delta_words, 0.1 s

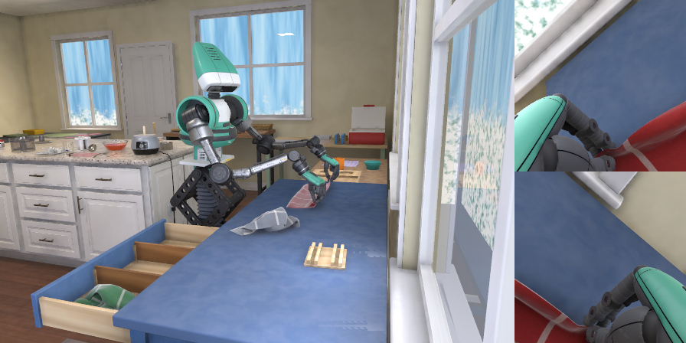R 252 472 1631, -2 100 1, 94 2 -34, 0, tips 15 38 125, 25 48 125, 6 50 125, -10 43 56, -22 42 51. L 390 469 2019, -1 100 1, -95 -1 33, 0, tips 15 -36 125, 24 -50 126, 6 -49 125, -10 -43 56, -22 -42 51. Base. Camera 1329, -1 20 98, 100 3 0

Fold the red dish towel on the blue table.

R right 17 down 15 near 7 tipaway 0t506541477i492481491m497481488r500500499l500500500 L right 17 down 14 near 6 tipright 1t506459477i494521490m498517489r500500500l501500500 B500500500
